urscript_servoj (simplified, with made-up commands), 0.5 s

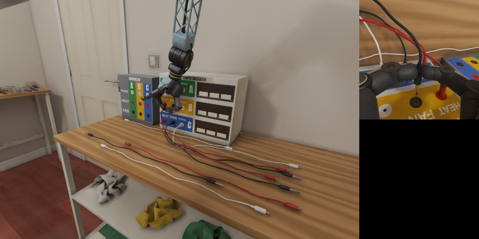R joints 9 68 22 94 -2 16 -90, 739 186 967, 5 34 -94, -3 94 34, 4, tips 0 -15 156, 30 124 158, 0 12 158, -30 126 155. Torso joints 835. Camera 39 -326 1222, 81 49 -33, 53 -85 3
servoj([0.1497, 1.1921, 0.3845, 1.6472, -0.0312, 0.2812, -1.5749])
rq_move(249)
set_thumb([0.000, -0.015, 0.156])
set_index([0.030, 0.124, 0.158])
set_middle([0.000, 0.012, 0.158])
set_ring([-0.030, 0.126, 0.155])
set_torso([0.835])

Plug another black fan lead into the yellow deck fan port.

servoj([0.1369, 1.2075, 0.3759, 1.5874, -0.0113, 0.3213, -1.5865])
rq_move(255)
set_thumb([0.000, 0.004, 0.144])
set_index([0.030, 0.127, 0.154])
set_middle([0.000, -0.017, 0.137])
set_ring([-0.030, 0.127, 0.155])
set_torso([0.837])
